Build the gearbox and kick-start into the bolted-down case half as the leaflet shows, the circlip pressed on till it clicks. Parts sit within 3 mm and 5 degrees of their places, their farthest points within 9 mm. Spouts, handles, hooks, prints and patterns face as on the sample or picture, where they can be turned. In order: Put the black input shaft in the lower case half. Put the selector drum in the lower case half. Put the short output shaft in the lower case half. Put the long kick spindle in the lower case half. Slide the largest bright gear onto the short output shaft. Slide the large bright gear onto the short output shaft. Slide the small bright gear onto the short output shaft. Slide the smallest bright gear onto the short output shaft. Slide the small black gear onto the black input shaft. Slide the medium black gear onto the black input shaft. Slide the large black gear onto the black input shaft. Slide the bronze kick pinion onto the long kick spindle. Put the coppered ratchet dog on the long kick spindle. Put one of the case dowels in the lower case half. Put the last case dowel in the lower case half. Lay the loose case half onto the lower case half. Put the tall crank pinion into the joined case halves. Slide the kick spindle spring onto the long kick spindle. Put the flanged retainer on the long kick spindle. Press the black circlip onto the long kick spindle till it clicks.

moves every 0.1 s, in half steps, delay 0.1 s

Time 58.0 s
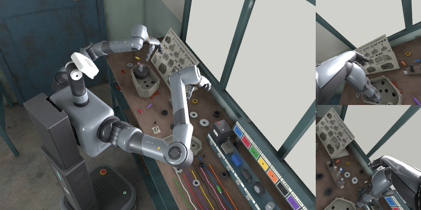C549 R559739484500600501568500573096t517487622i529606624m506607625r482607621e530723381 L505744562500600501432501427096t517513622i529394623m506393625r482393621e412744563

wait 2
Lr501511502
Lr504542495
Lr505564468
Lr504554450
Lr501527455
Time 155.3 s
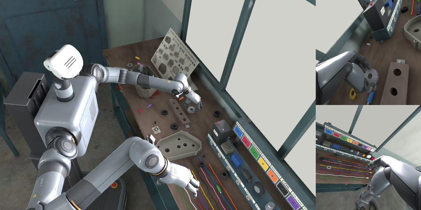C549 R525715348500600501600500490096t517487622i529606623m506607625r482607621e425698308 L565810523502600500405502530041t516487623i526429625m506430624r487459559e452764541

L422452558500506500500t501485498
L422454558500506502500i499508498r500499499
L422454556500506502500
L422454556r500499499
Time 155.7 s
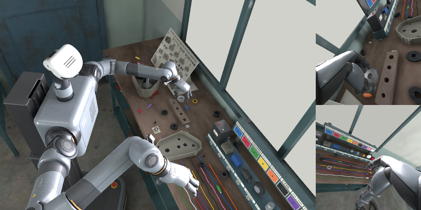C549 R525715348500600501600500490096t517487622i529606623m506607625r482607621e425698308 L548800535502600501406502535040t516486623i526429625m506430624r487458557e435756551

L422454558498504502500
L420452558498506502500
L420454558500506502500
L422456558500506500500
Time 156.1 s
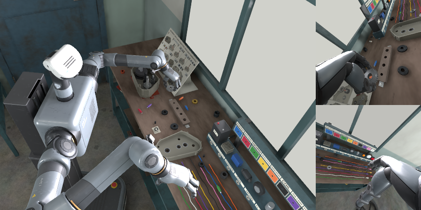C549 R525715348500600501600500490096t517487622i529606623m506607625r482607621e425698308 L531790548502600500407502538040t516486623i526429625m506430624r486458557e419750555

L422454558500506500500
L421454560500506502500
L419462560
L417476560500504502500
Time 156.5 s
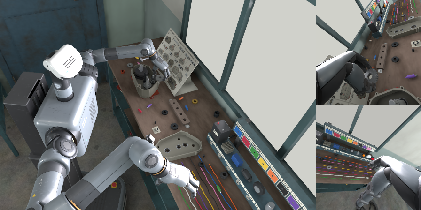C549 R525715348500600501600500490096t517487622i529606623m506607625r482607621e425698308 L513781561502600500409502541040t516486623i526429625m506430624r486458557e406748553

L428500553500506502500
L445524543
L463532529498502502500
L478526517
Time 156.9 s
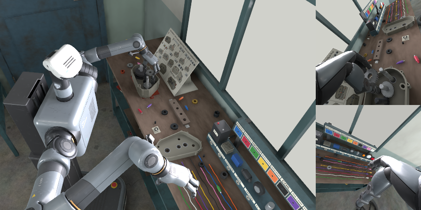C549 R524715348501600501600500490096t517487622i529606623m506607625r482607621e425698308 L501784570502600500410502544040t516486623i526429625m506430624r486458557e398750550

L489516509t503485499
hold
hold
L500500500
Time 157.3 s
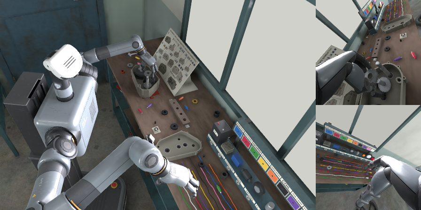C549 R525715348501600501600500490096t517487622i529606623m506607625r482607621e425698308 L499786571501600500410501544040t517486624i526429625m506430624r486458557e397751550

hold
hold
hold
L498516500t500485498
L496534500
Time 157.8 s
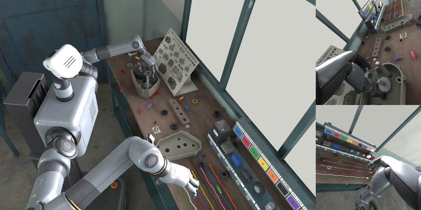C549 R525715348500600500600500490096t517487622i529606623m506607625r482607621e425698308 L499787571501600500410501544040t517486624i526429625m506430624r486458557e397751549

L496540502
L496538502
L498528500
L500516498
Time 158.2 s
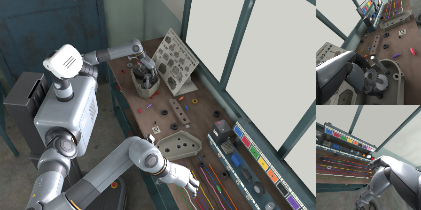C549 R525715348500600500600500490096t517487622i529606623m506607625r482607621e425698308 L499796572501600500410501544040t516486624i526429625m506430624r486458557e397754548

L500508500
L500506500
L500504500
hold
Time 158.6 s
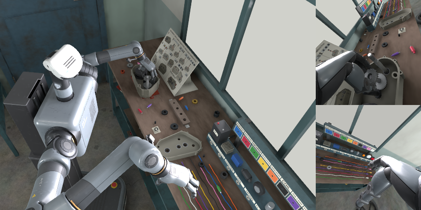C549 R525715348501600501600500490096t517487622i529606623m506607625r482607621e425698308 L499798572501600500410501544040t516486624i526429625m506430624r486458557e397754548

hold
hold
hold
L500514498500502498500
L498528500500504496500
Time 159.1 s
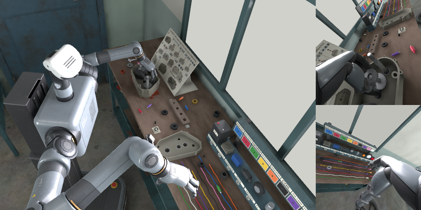C549 R525715348500600501600500490096t517487622i529606623m506607625r482607621e425698308 L499798572502600500410501544040t516486624i526429625m506430624r486458557e397755547

L498536500500504496500
L500536500498504496500
L498534500498504496500
L498528502500504496500
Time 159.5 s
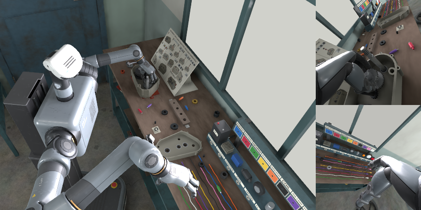C549 R525715348501600501600500490096t517487622i529606623m506607625r482607621e425698308 L499806572505600498412505547040t516486624i526429625m506430624r486458557e398758545

L500522500500504498500
L500514500
L500506500
L500502500
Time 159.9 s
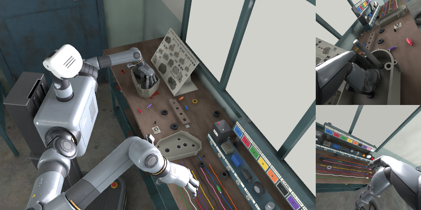C549 R525715348501600501600500490096t517487622i529606623m506607625r482607621e425698308 L499811572506600498413506549040t516486624i526429624m506430624r486458557e399759545

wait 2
Lt501493499i500504499m500503499
Lt501500500i500501500m500501500
Lt500501500i500499500m500499500
Lt500501500i500498500m500498500
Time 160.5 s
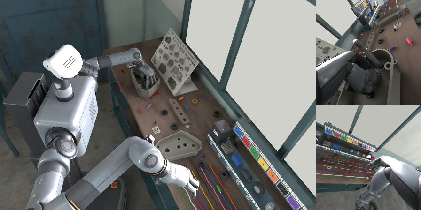C549 R525715348501600501600500490096t517487622i529606623m506607625r482607621e425698308 L499811572506600498413506549042t516488624i526428625m506429625r486458557e399759545

Lt500502500i500497500m500497500
Lt500502500i500497500m500497500
Lt500504500i500497500m500496500
Lt500501500i500495500m500494500r500501504
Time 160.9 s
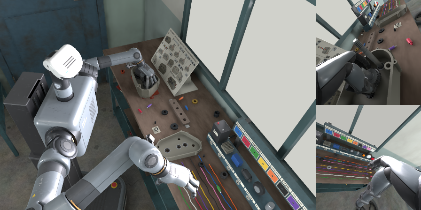C549 R525715348501600501600500490096t517487622i529606623m506607625r482607621e425698308 L499811572506600498413506549048t516490624i526425625m506426625r486458557e399759545

Lt500497500r500501505
L500500500m500494500r500501505
L500496500m500495500
L502476498m500495500
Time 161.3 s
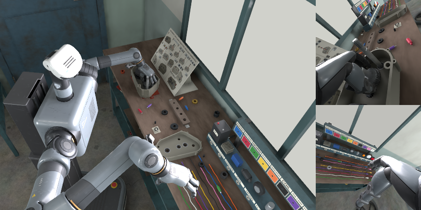C549 R524715348501600500600499490096t517487622i529606623m506607625r482607621e425698308 L498811572506600498413506549050t516488624i526421625m506421624r487459562e398759545

L502452498
L498426502500498500500
L495408507500494500500m500501500r500501502
L488420520500484500500t501499500m500502500r500501503
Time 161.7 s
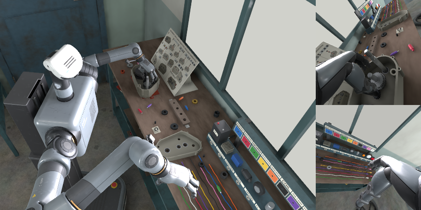C549 R525715348500600501600500490096t517487622i529606623m506607625r482607621e425698308 L498795572506600498412506547051t516487624i526421625m506418624r487459562e396755547

L482444532498474500500r500501504e478480503
L479468541498466500500
L477484543500464502500m500501500
L477492543500464502500
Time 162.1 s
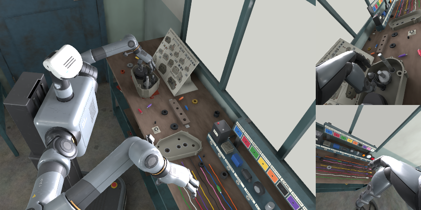C549 R524715348500600500600500490096t517487622i529606623m506607625r482607621e425699308 L493787581506600499403506525050t517487624i526421625m506420625r487460566e391752546

L475496543500464500500
L477496543500464500500
L475496543500462502500
L477496545500462502500
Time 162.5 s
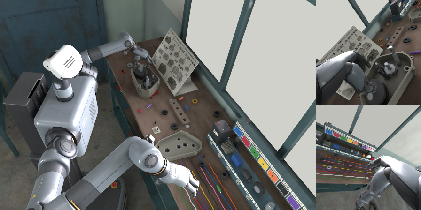C549 R525715348501600501600500490096t517487622i529606623m506607625r482607621e425699308 L488786590505600500400505497049t517487624i526421625m506421625r487460566e387752544

L477496543500464500500
L475498545500464500500
L475502543500464502500
L477510543502464502500
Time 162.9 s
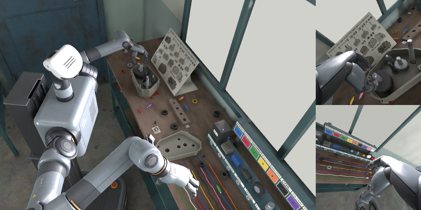C549 R525715348501600501600500490096t517487622i529606623m506607625r482607621e425699308 L483785600504600501405504469049t517487624i526421625m506421625r487460566e386753542

L477520543502464502500
L479526543500464500500
L479530541500464500500
L477532541500464502500
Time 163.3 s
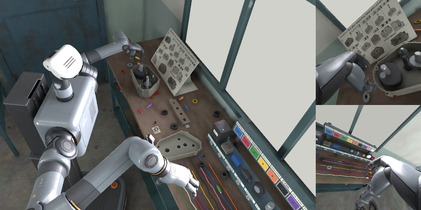C549 R525715348501600501600500490096t517487622i529606623m506607625r482607621e425699308 L478791610503600502417504444049t517487624i526421625m506421625r487460566e386756540

L477532541500466502500
L477534543500466500500
L479532543500466500500
L479532541500464500500
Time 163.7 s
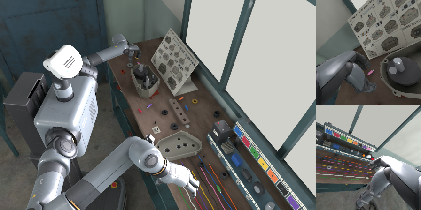C549 R524715348501600501600500490096t517487622i529606623m506607625r482607621e425699308 L473798619502600502435503424049t517487624i526421625m506421625r487460566e389760540

L479532541500464502500
L477532543500466502500
L479532541500466500500
L480528535500470500500
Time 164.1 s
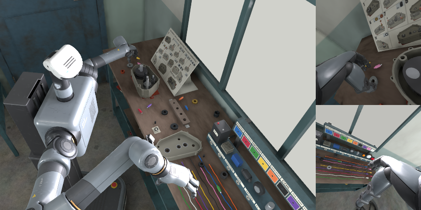C549 R525715348501600501600500490096t517487622i529606623m506607625r482607621e425699308 L468805629502600501458502409049t517487624i526421625m506421625r487460566e395764540

L485520526500478500500
L490514519500484500500
L495508511500490500500
L497502506
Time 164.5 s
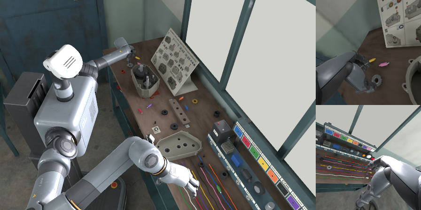C549 R525715348501600501600500490096t517487622i529606623m506607625r482607621e425699308 L465809633502600501471501404049t517487624i526421625m506421625r487460566e399766540

L498500502
L500500500
hold
hold
L496520500500498502500
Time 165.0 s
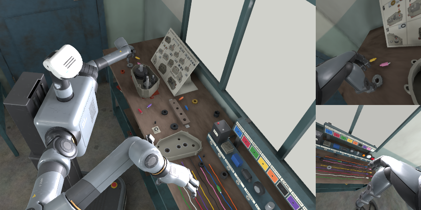C549 R525715348501600501600500490096t517487622i529606623m506607625r482607621e425699308 L465809633501600501471501404049t517487624i526421625m506421625r487460566e399765540

L494540503
L496548502
L496546502e506506497
L498540500
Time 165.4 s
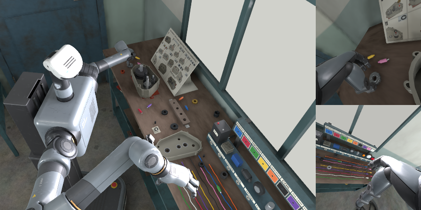C549 R525715348501600501600500490096t517487622i529606623m506607625r482607621e425699308 L464819634500600501472501404049t517487624i526421625m506421625r487460566e400767539

L500528500
L500520498
L500514500
hold
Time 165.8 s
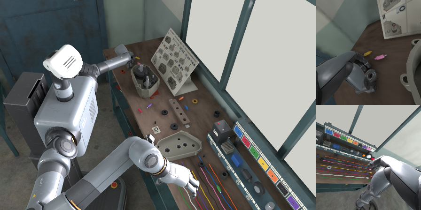C549 R525715348501600501600500490096t517487622i529606623m506607625r482607621e425699308 L464823634501600501471501404050t517487624i526421625m506421625r487460566e402769539

L498504500t500499500
Lt500499500
hold
Lt500497500i500503500m500503500
Lt500495500i500505500m500505500
L500504500500500502500m500505500
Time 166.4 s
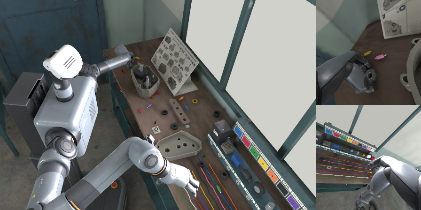C549 R524715348501600501600500490096t517487622i529606623m506607625r482607621e425699308 L464823634501600501472501404047t517487624i526423625m506423625r487460566e402768539

Lt500495500i500505500m500505500
L500504502500500500500t500495500i500505500m500505500
Li500505500m500505500
Lt500495500i500505500m500505500
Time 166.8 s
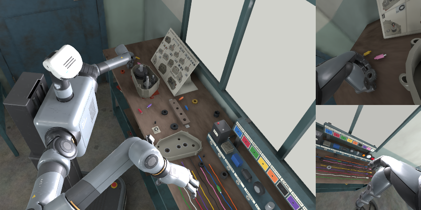C549 R524715348501600501600500490096t517487622i529606623m506607625r482607621e425699308 L464823634500600500471500404039t516485624i526429625m506429625r487460566e402768539

L498506502t500494500i500505500m500505500
Li500505500m500505500
Lt500496500i500501500m500501500
Lt501491499i500502499m500502499r500500499
Lt501486498i500504499m500504498r500500497
Lt501484497i500506498m500505497
Lt501483497i499507499m500507498r500500497
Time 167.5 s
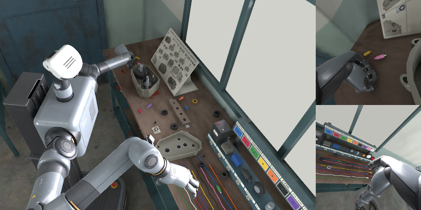C549 R524715348501600501600500490096t517487622i529606623m506607625r482607621e425699308 L464823634500600500471500404035t517483624i525432625m506432625r487460564e402768539

Lr500500497
L500502502
L500484500r500500497
L502460496500502500500
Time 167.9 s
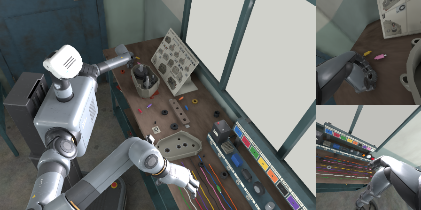C549 R524715348501600501600500490096t517487622i529606623m506607625r482607621e425699308 L464823634500600500472500404033t516482624i525432625m506432625r487460561e401768539

L508438485500512500500i499508498r500499497
L515428472500522500500
L518432464500528500500
L521442459500532500500r500499498
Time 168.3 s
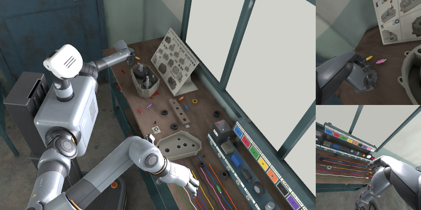C549 R525715348500600500600500490096t517487622i529606623m506607625r482607621e425699308 L466810630500600501461501408033t516482624i525432625m506432625r487459558e395764540

L523448459500534500500
L523450459498534500500
L523454459498534500500
L525458457500534500500
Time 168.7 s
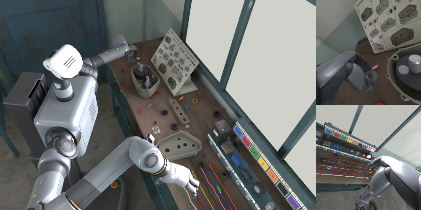C549 R525715348500600500600500490096t517487622i529606623m506607625r482607621e425699308 L471799621500600501439501421033t516482624i525432625m506432625r487458556e389759540

L525464455500534500500
L525466455498536500500
L523466457498536500500
L525468457500536500500
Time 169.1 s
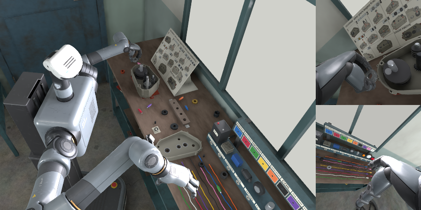C549 R525715348500600500600500490096t517487622i529606623m506607625r482607621e425699308 L477791611500600501420501440033t516482624i525432625m506432625r487458556e387755541

L525472455500536500500
L525480455498536500500e497482508
L525490455498536500500
L527496454498536500500
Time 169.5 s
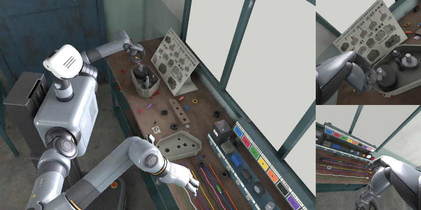C549 R525715348501600501600500490096t517487622i529606623m506607625r482607621e425698308 L482785601500600501406500465033t516482624i525432625m506432625r487458556e386752543

L525500455498536500500
L525500453500538498500
L526502452500538498500
L526504452500538500500
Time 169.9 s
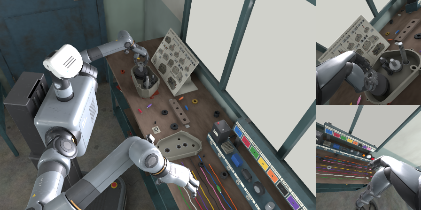C549 R525715348500600500600500490096t517487622i529606623m506607625r482607621e425698308 L488785590501600501400501493033t516482624i525432625m506432625r487458556e388751545

L525506455498536500500
L525506455498536500500t503485498r500499500
L525506455500536500500
L525506457500536500500
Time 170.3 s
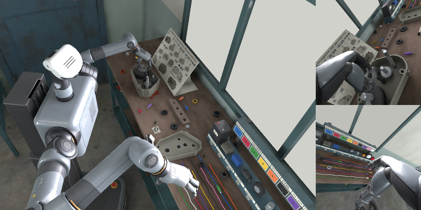C549 R525715348501600500600500490096t517487622i529606623m506607625r482607621e425698308 L494787580501600501402501521033t517482624i525432625m506432625r486458556e393751547

L521504461500530500500
L515504470498522500500
L510502481498516500500
L507502489500510500500
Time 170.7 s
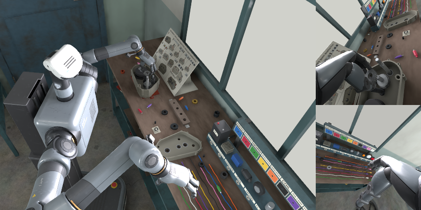C549 R525715348500600501600500490096t517487622i529606623m506607625r482607621e425698308 L498788572501600500409501542033t517482624i525432625m506433625r486457556e397751549

hold
hold
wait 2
Lt500485498
hold
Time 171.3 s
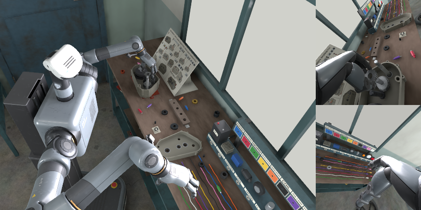C549 R525715348501600501600500490096t517487622i529606623m506607625r482607621e425698308 L499788571501600500410501544033t517482624i525432625m506433625r486457556e397751549

hold
L498514500
L498528500
L498534502
